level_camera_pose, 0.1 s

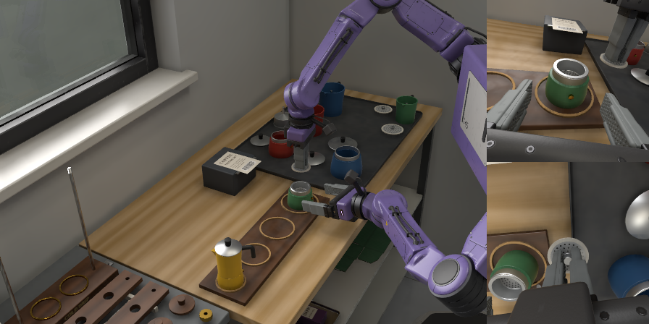R 123 861 1385, 0 100 0, 43 0 90, 11. L 155 883 1242, -72 25 65, 67 0 74, 88. Camera 940, -2 52 85, 100 5 0
R531715596500600500543500590011 L539721561428525565567500574088

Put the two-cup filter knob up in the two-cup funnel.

R529709582500600500532500595000 L539721561428526565567500574088
